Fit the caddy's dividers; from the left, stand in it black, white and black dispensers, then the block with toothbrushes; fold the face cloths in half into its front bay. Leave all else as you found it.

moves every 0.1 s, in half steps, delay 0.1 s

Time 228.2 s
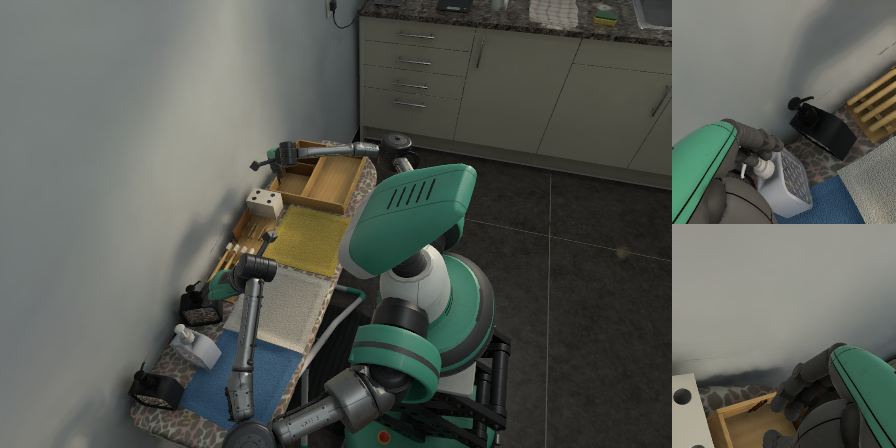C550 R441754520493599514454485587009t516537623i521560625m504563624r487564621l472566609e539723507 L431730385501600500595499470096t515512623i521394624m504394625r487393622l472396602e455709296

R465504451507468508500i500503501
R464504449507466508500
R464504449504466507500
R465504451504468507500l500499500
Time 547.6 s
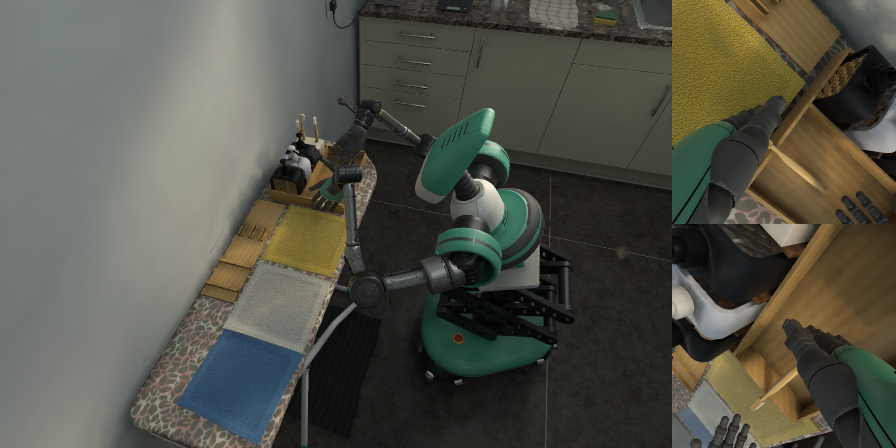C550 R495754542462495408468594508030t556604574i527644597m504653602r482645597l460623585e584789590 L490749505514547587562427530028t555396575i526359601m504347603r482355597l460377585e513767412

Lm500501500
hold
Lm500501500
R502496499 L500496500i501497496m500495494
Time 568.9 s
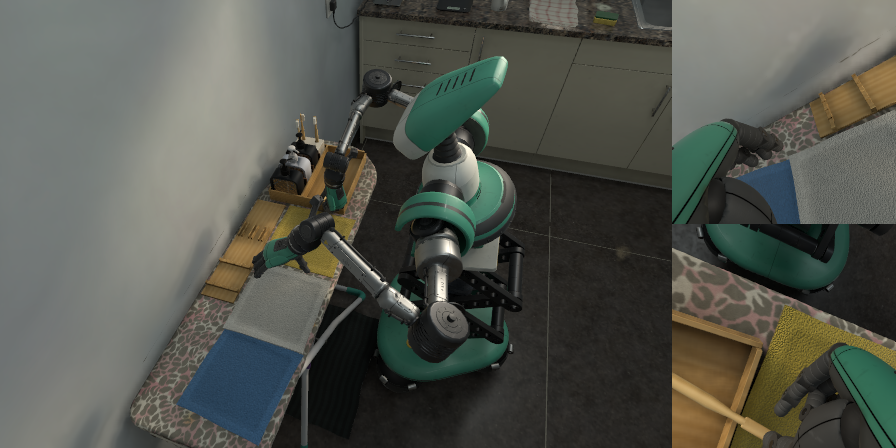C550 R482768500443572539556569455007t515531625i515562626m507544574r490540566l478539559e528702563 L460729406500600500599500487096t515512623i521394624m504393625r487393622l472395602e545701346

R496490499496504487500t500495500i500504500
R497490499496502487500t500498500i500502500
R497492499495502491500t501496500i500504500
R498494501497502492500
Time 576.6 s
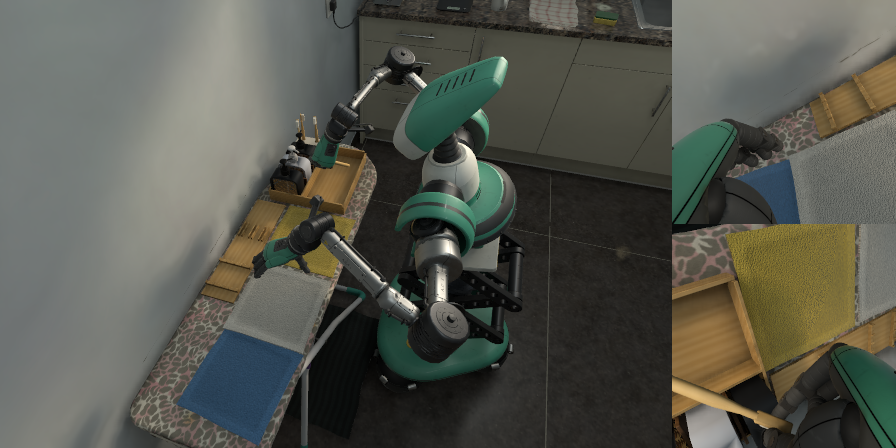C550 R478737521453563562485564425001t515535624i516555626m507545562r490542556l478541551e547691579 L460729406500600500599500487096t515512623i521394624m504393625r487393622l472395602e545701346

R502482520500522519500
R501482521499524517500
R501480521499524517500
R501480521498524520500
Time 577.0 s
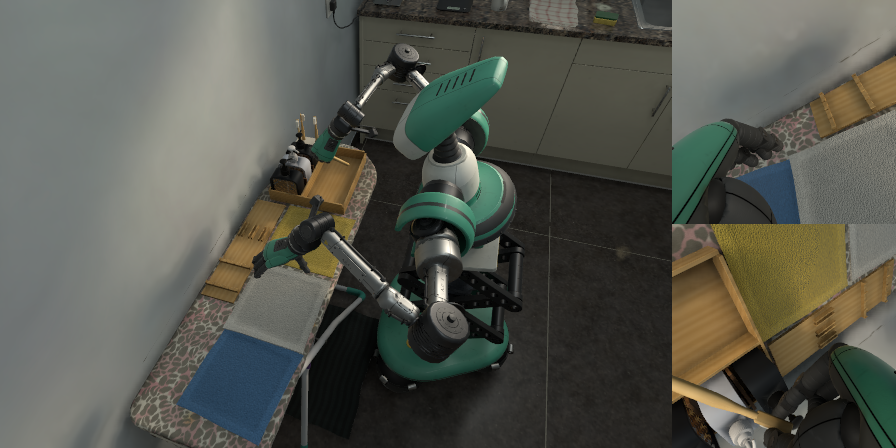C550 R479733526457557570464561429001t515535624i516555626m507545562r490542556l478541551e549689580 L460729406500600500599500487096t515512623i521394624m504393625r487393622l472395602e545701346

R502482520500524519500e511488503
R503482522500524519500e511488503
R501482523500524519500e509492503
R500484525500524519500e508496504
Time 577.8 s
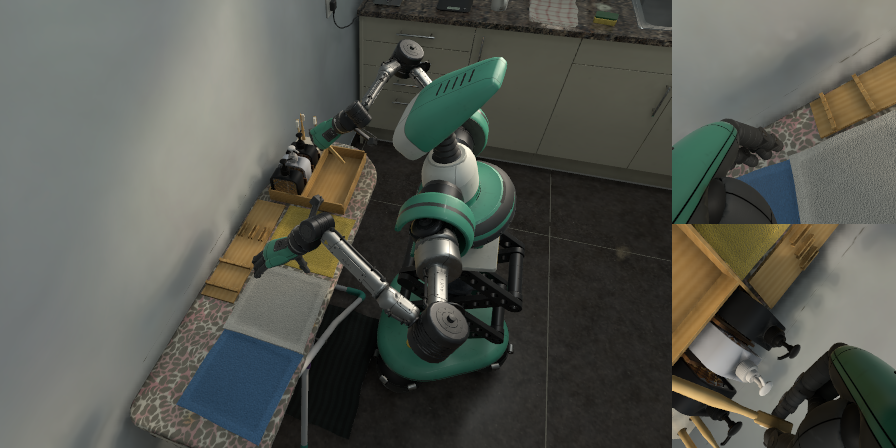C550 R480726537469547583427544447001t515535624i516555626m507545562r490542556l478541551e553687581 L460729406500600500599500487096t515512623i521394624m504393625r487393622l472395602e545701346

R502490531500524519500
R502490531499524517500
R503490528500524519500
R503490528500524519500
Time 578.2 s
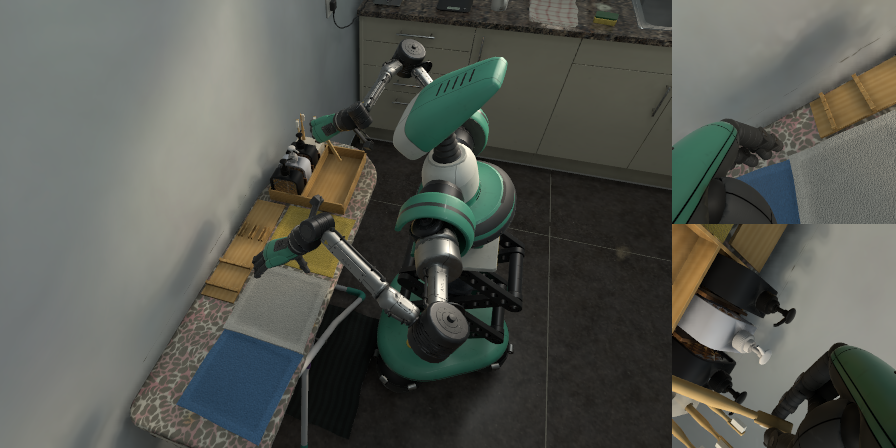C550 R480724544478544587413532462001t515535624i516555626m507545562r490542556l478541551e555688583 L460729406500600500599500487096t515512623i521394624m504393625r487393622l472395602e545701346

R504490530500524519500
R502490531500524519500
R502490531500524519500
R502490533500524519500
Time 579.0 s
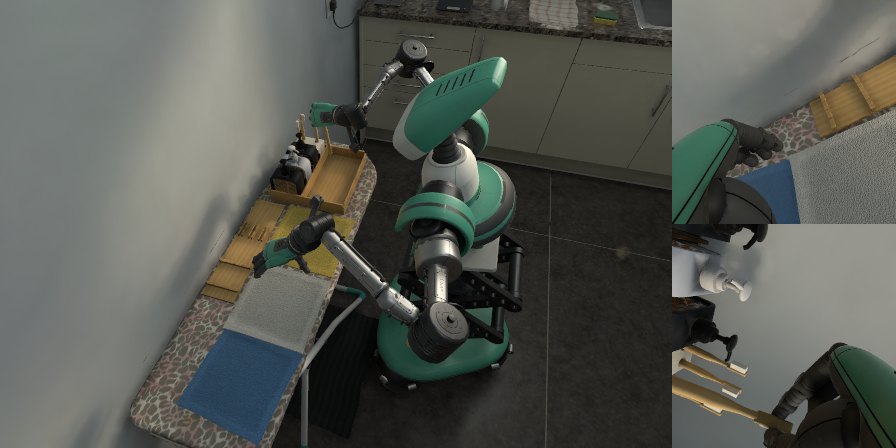C550 R482721558497542591400507493001t515535624i516555626m507545562r490542556l478541551e557689584 L460729406500600500599500487096t515512623i521394624m504393625r487393622l472395602e545701346

R501500552500516513500
R501500540499512511500
R501500521
R500500506501504502500
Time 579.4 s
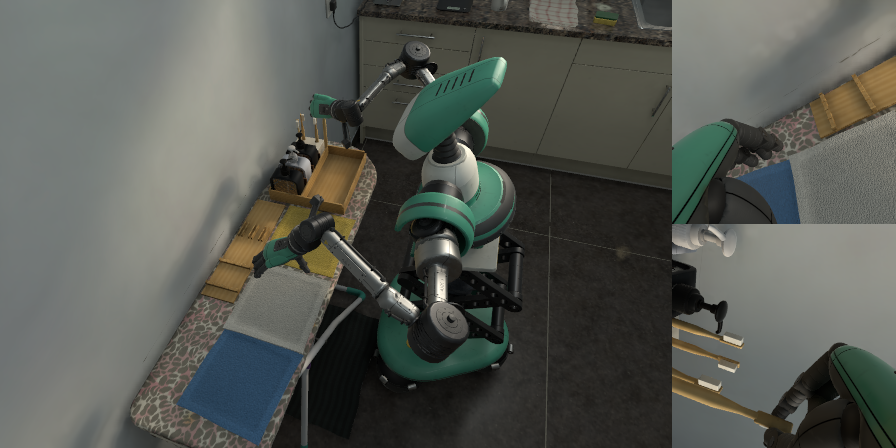C550 R483721570504542590400497506001t515535624i516555626m507545562r490542556l478541551e561692587 L460729406500600500599500487096t515512623i521394624m504393625r487393622l472395602e545701346

hold
hold
R496498501502498499500
R493500504504498501500
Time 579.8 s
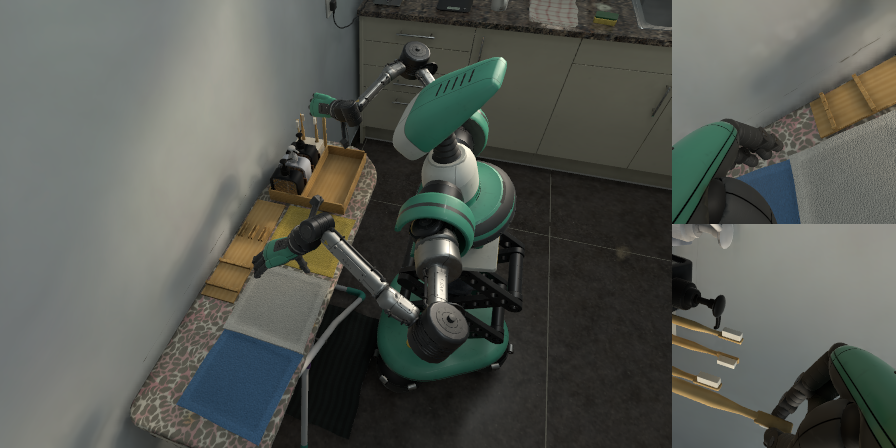C550 R483721570505542590400496507001t515535624i516555626m507545562r490542556l478541551e560692587 L460729406500600500599500487096t515512623i521394624m504393625r487393622l472395602e545701346

R486502509506500500500
R482502508506500500500
R478502509506500500500e489494493
R476504510
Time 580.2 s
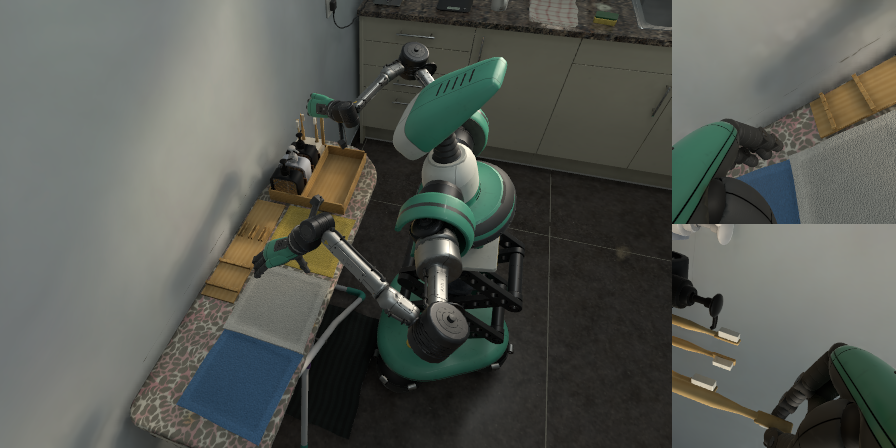C550 R480721571504539592400496506001t515535624i516555626m507545562r490542556l478541551e559692587 L460729406500600500599500487096t515512623i521394624m504393625r487393622l472395602e545701346

R475504508
R477506508
R477504508
R478504505
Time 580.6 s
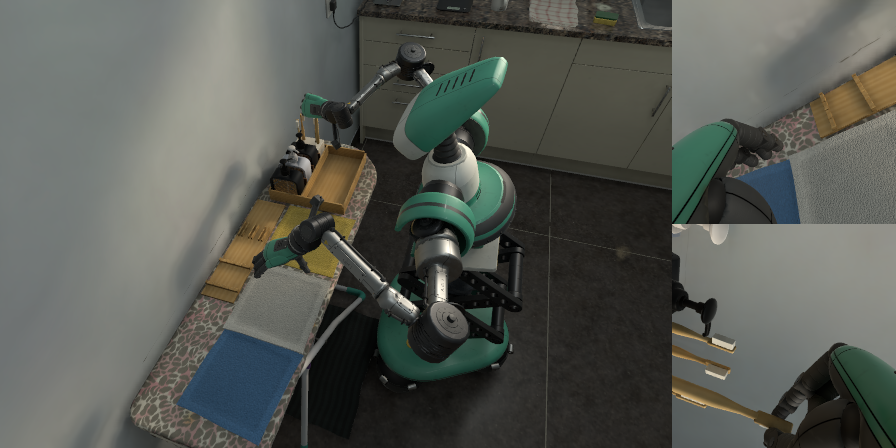C550 R475722573505537593400496507001t515535624i516555626m507545562r490542556l478541551e557692585 L460729406500600500599500487096t515512623i521394624m504393625r487393622l472395602e545701346

R483502506
R487502504
hold
hold
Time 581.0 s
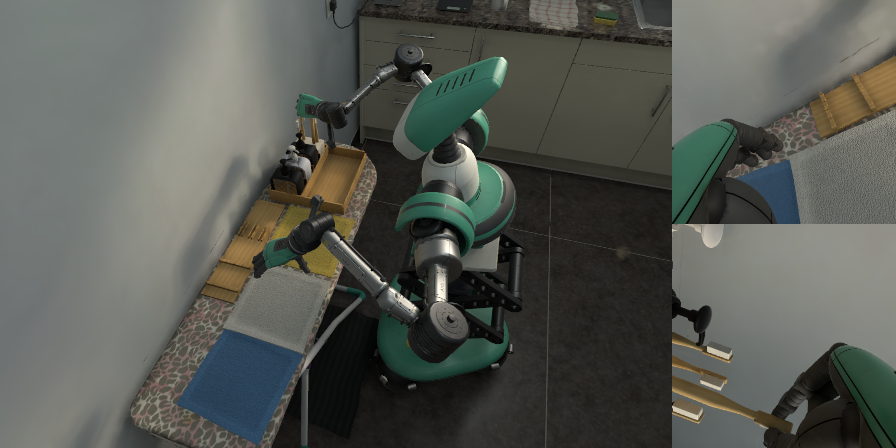C550 R471723574505537593400496507001t515535624i516555626m507545562r490542556l478541551e555692585 L460729406500600500599500487096t515512623i521394624m504393625r487393622l472395602e545701346

hold
R500502500
R500506500
R500508500
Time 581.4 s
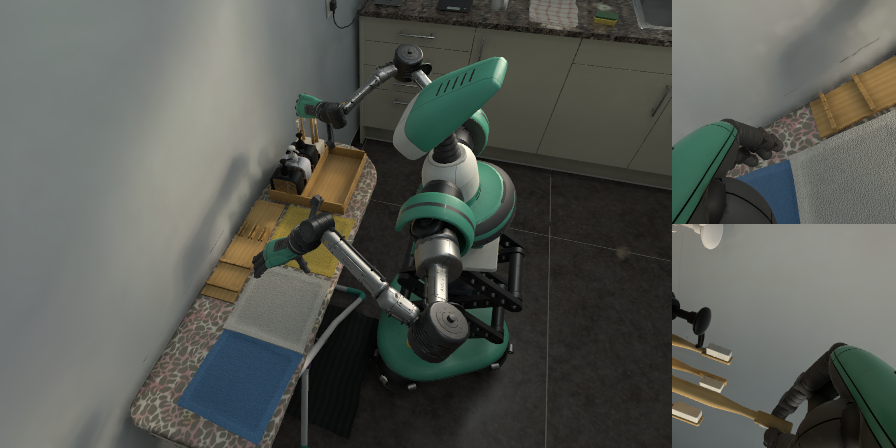C550 R471723574504537593400496506001t515535624i516555626m507545562r490542556l478541551e555692584 L460729406500600500599500487096t515512623i521394624m504393625r487393622l472395602e545701346

R502510499
R502512499
R500514500
R500514500
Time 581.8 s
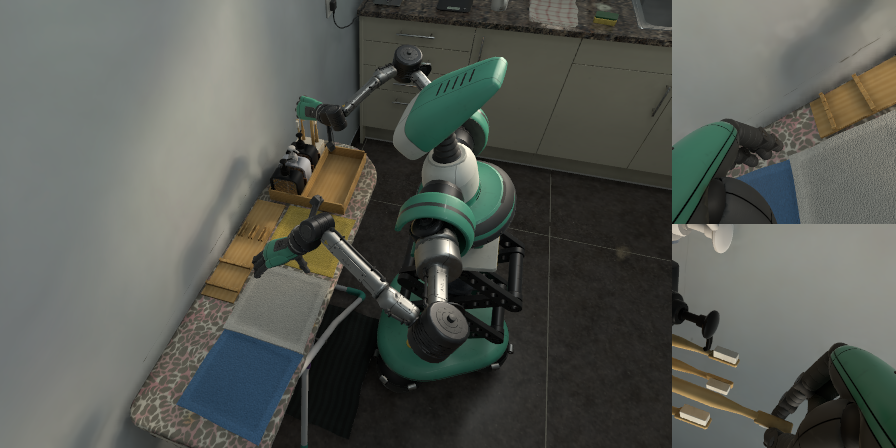C550 R471725574504537593400496506001t515535624i516555626m507545562r490542556l478541551e554693585 L460729406500600500599500487096t515512623i521394624m504393625r487393622l472395602e545701346

R500512500
R501512502t502512496i502489496r500501499
R501512502e499498498
R502510499
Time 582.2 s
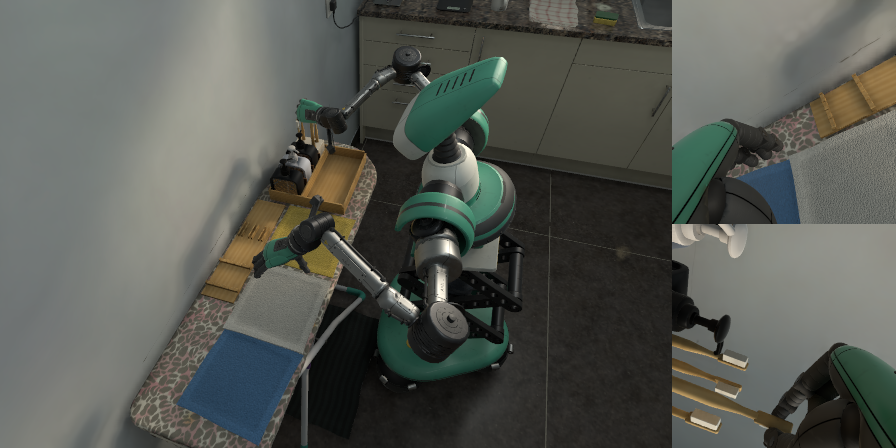C550 R471728575504537593400496506001t515535624i516555626m507545562r490542556l478541551e554695585 L460729406500600500599500487096t515512623i521394624m504393625r487393622l472395602e545701346

R501504497
R500502500
hold
hold
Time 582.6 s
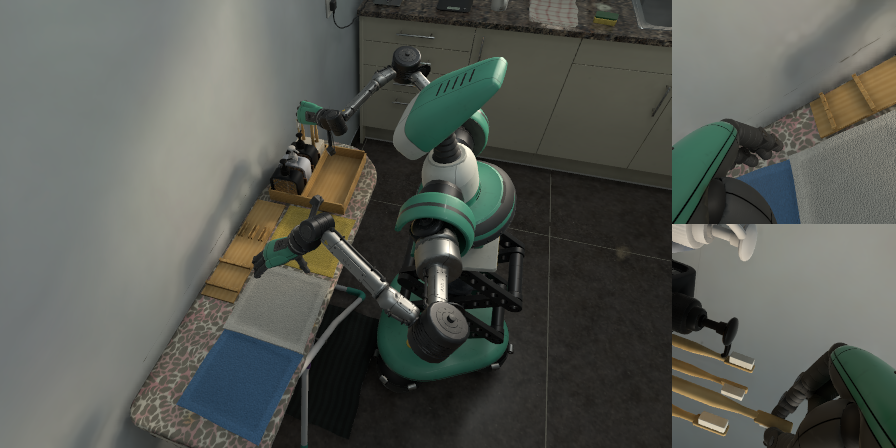C550 R471730575504537593400496506001t516535624i516556626m507545562r490543556l478541551e554694585 L460729406500600500599500487096t515512623i521394624m504393625r487393622l472395602e545701346

hold
R502504499
R502508499
R502512499
R500512500
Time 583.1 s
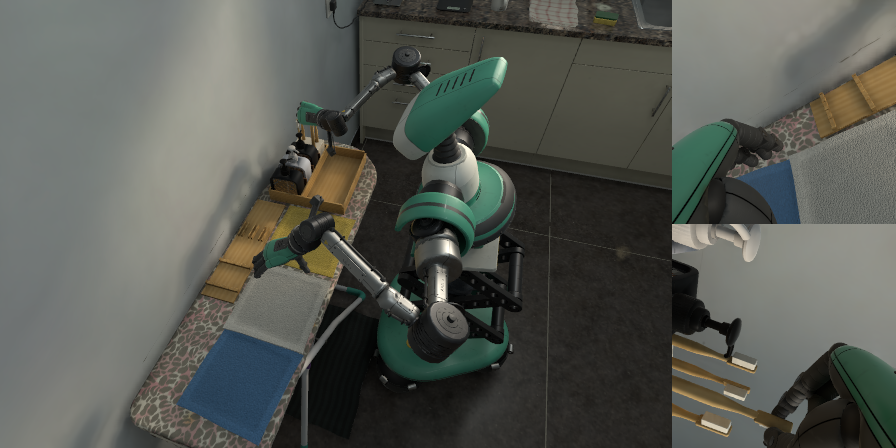C550 R471731575504537593400496506001t516535624i516556626m507545562r490543556l478541551e554695585 L460729406500600500599500487096t515512623i521394624m504393625r487393622l472395602e545701346

R500516500
R500518500
R502518499
R502518499
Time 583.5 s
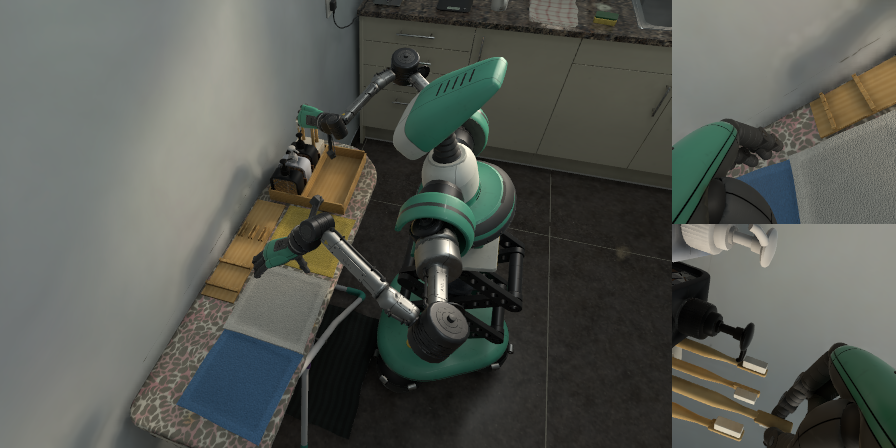C550 R471734575504537593400496506001t516535624i516556626m507545562r490543556l478541551e553696585 L460729406500600500599500487096t515512623i521394624m504393625r487393622l472395602e545701346

R500518500
R500516500
R501512502
R501510502
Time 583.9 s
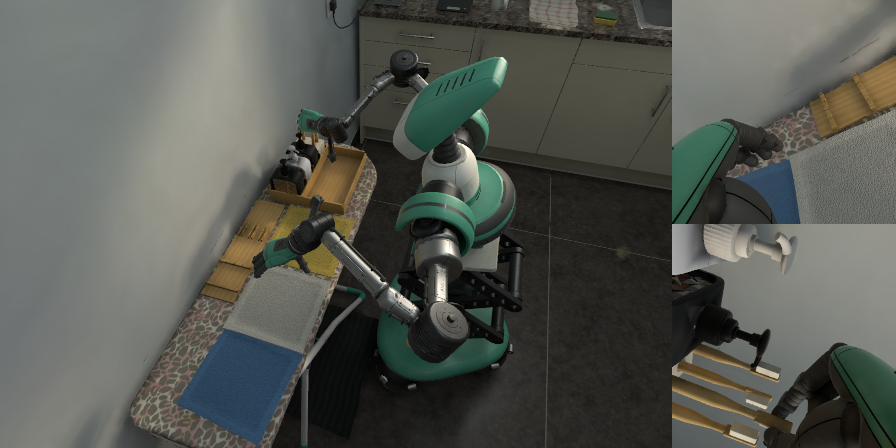C550 R471738574504537593400496506001t516535624i516556626m507545562r490543556l478541551e552698585 L460729406500600500599500487096t515512623i521394624m504393625r487393622l472395602e545701346

hold
hold
hold
Rt501505498i501494498
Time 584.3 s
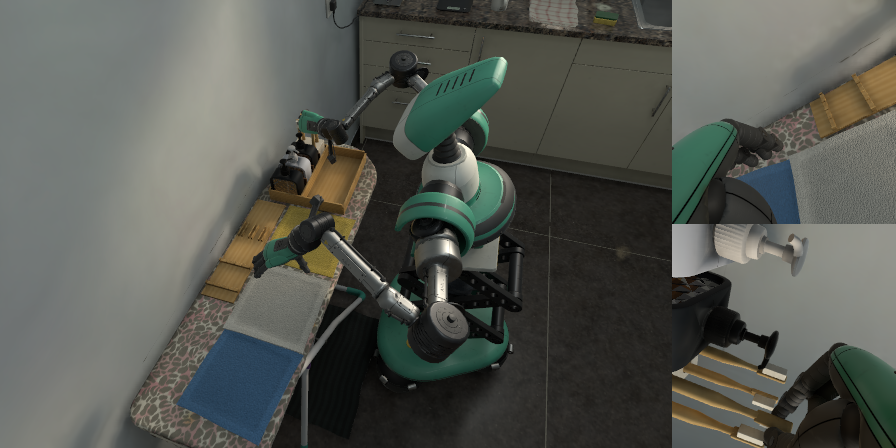C550 R471739575504537593400496506001t516535624i516556626m507545562r490543556l478541551e552698585 L460729406500600500599500487096t515512623i521394624m504393625r487393622l472395602e545701346

Rt499500500i500499500
Rt500499500i500501500
Rt500499500i500502500
Rt501498500i500502500
Rt500498500i499503500
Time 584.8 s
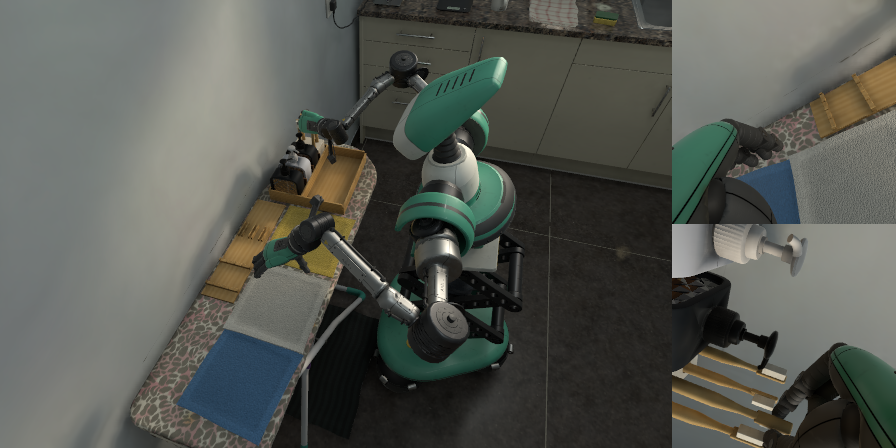C550 R471739575504537593400496506004t516533624i516558626m507545562r490543556l478541551e552698585 L460729406500600500599500487096t515512623i521394624m504393625r487393622l472395602e545701346

Rt500492500i499510499m500499504r500499504l500499503
Rt499494500m500500505r500499503
Ri499507500m500499504r500498507l501498506
Rt500499500m500498505r500499504l501499503
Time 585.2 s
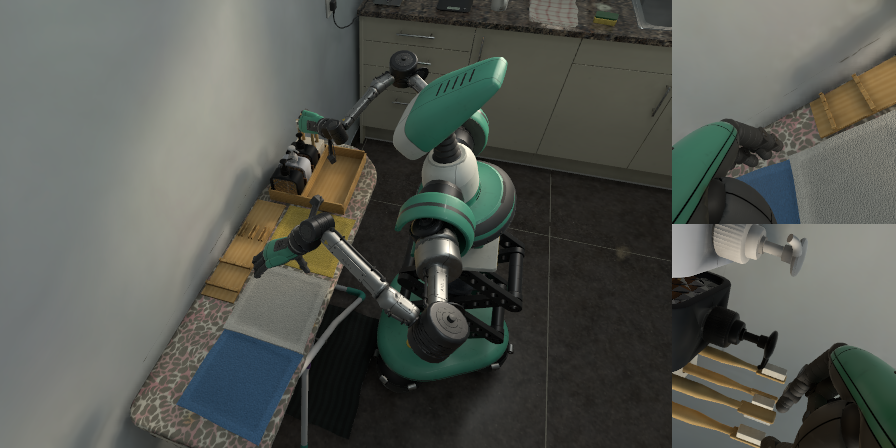C550 R471739575504537593400496506014t515526624i515567625m507545566r490542559l478540553e552698585 L460729406500600500599500487096t515512623i521394624m504393625r487393622l472395602e545701346

Rm500498505
Ri500499500m499500503r500500502l500500502
Rm499500502r500500502
Rm500500502r500500502
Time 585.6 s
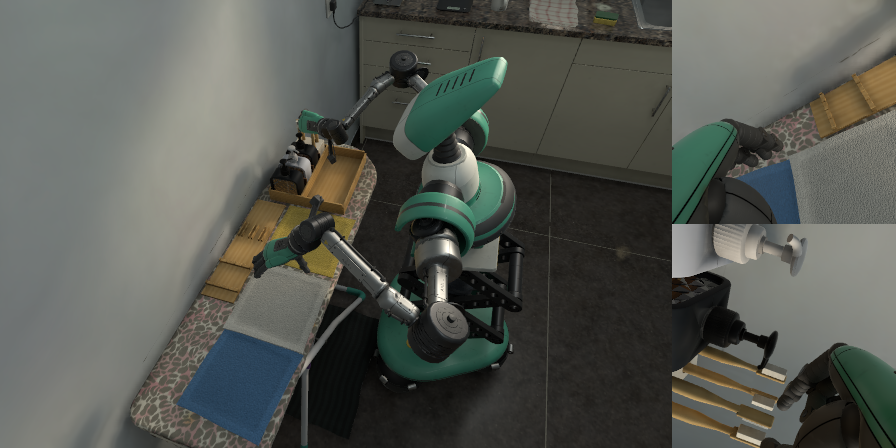C550 R471739575504537593400496506015t515526624i515568626m506543571r490541563l478539557e552698585 L460729406500600500599500487096t515512623i521394624m504393625r487393622l472395602e545701346

Rm500500502r500500502l500500502
Rm500500502
Rm500501502l501500501
hold
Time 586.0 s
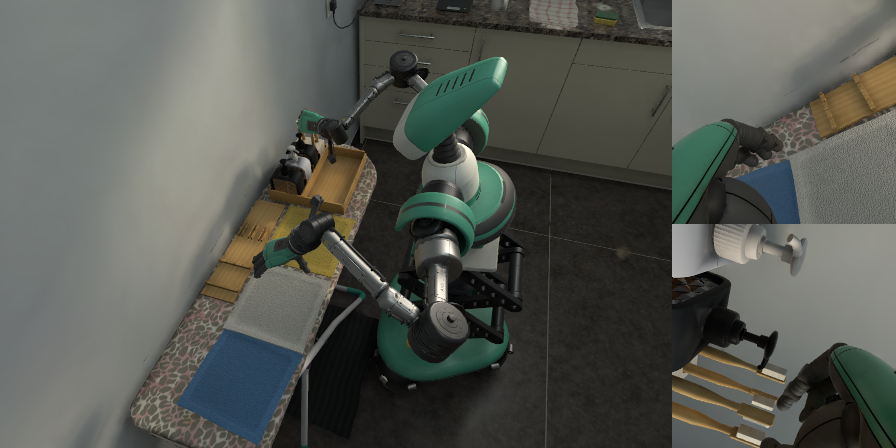C550 R471739575504537593400496506014t515526624i515568626m506543573r490541565l478539559e552698585 L460729406500600500599500487096t515512623i521394624m504393625r487393622l472395602e545701346

hold
R501492497 L502492499e502492499
R501478497501500502500e506510504 L502480499e506476500
R502462499e511518507 L504464499501500502500e506462498
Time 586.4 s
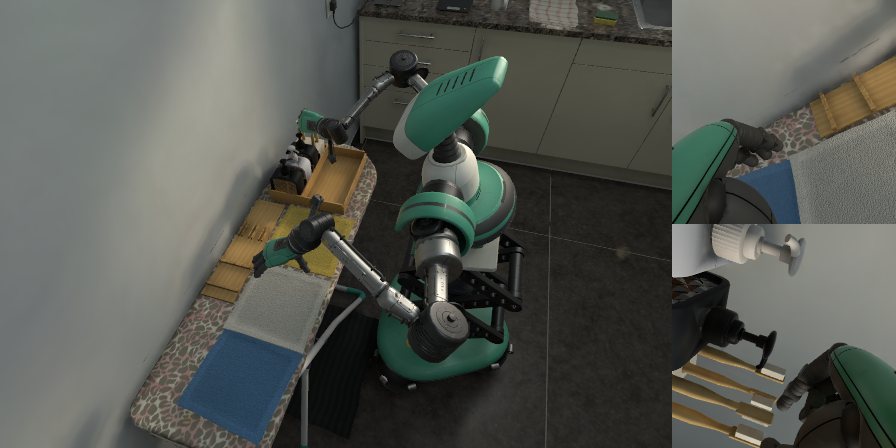C550 R471737574504537593400495506015t515526624i515568626m506544574r490541565l479539559e552698585 L460727406500600500599500487096t515512623i521394624m504393625r487393622l472395602e545699346

R504454501e513508502 L504454499e505452496
R503442501e514488498 L502442499e501446496
R502446499e511486494 L502448499500500500500e497452497
R500450500e511486494 L500450500e495458497
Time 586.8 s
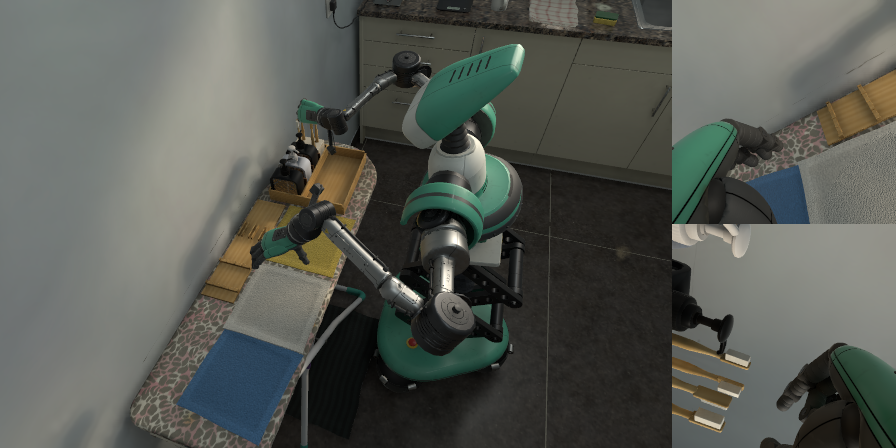C550 R472727574504537593400495506015t515526624i515568626m506544574r490541565l479539559e555699585 L460718406499600500599501487096t515512623i521394624m504393625r487393622l472395602e546691345

R500454500501500502500e510480492 L498454501e497458497
R500458500e510474492 L500458500e497458499
R500458500e508476491 L500458500e497462499
R500462500e508478493 L500460500e496466499
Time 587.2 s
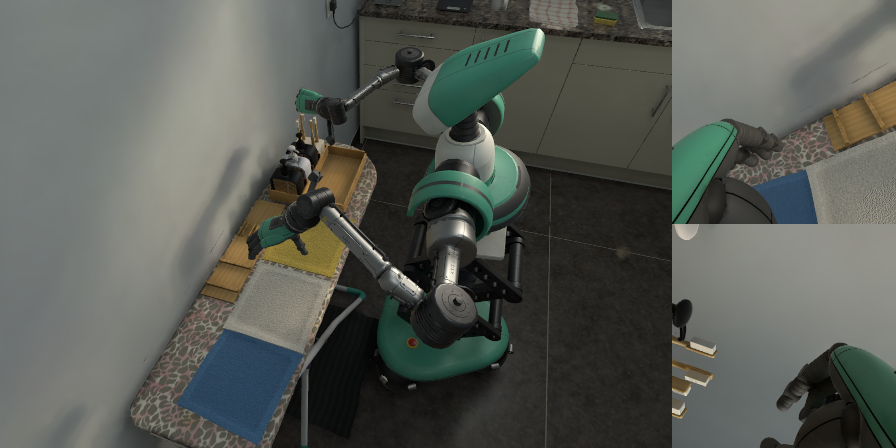C550 R471716575504537593400495507015t515526624i515568626m506544574r490541565l479539559e557693583 L460707406499600500599501487096t515512623i521394624m504393625r487393622l472395602e545681345

R499466498e508478491 L500464500e497468499
R498462501e508478491 L501460502e497466499
R500460500e508478491 L500458500e496464499
R501460502e508480491 L500460500e496466499
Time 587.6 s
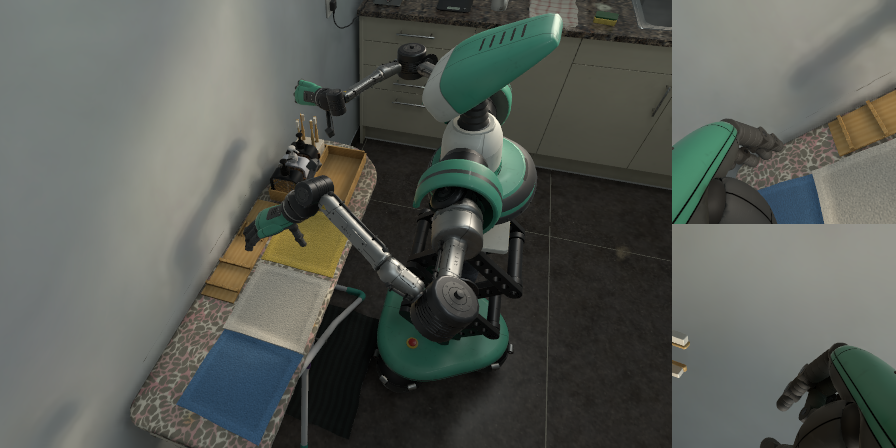C550 R471708574504537593400495507015t515526624i515568626m506544574r490541565l479539559e559689581 L460699406499600500599501487096t515512623i521394624m504393625r487393622l472395602e544674345

R500460500499500498500e507482489 L498460501e496466499
R500460500e507484489 L498460501e494464500
R498466501e506488487 L498464501499500498500e496462501
R498476501e508496487 L498474501e500464500
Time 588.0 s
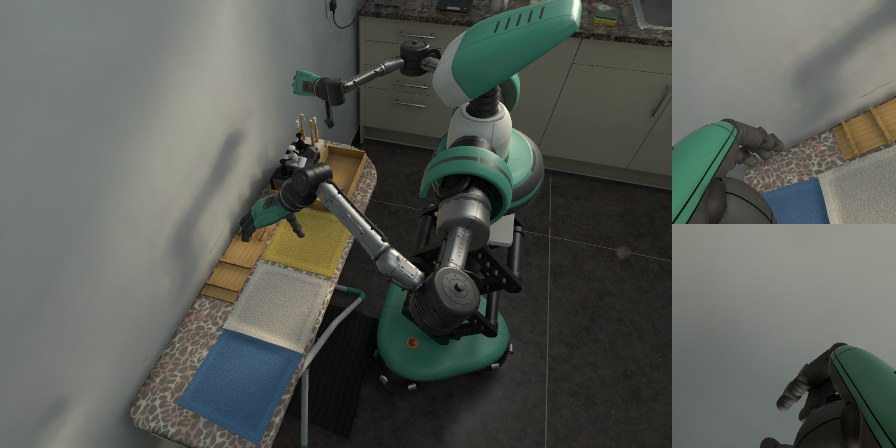C550 R471701575505537593400496507015t515526624i515568626m506544574r490541565l479539559e560686580 L460691406499600500599501487096t515512623i521394624m504393625r487393622l472395602e543668345

Re505512490 Le501478497
hold
hold
hold
